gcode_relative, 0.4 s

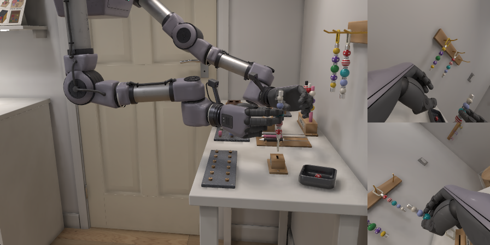R 563 -294 141, 98 17 0, 17 -98 0, 12, tips 15 32 124, 21 59 126, 5 59 126, -12 43 56, -28 40 51. L 619 -186 142, 0 -98 -19, -95 6 -29, 21, tips 15 -29 125, 22 -65 126, 5 -65 125, -12 -65 122, -32 -65 109. Base. Camera 481 -1140 338, -17 95 -25, 99 17 -2

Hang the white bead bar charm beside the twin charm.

T1 G91 G1 X0.1 Y-1.4 Z3.9 A-2.1 B-0.1 C0.0 S0.0
T2 G91 G1 X0.0 Y0.0 Z0.0 A0.0 B0.0 C0.0 S20.4
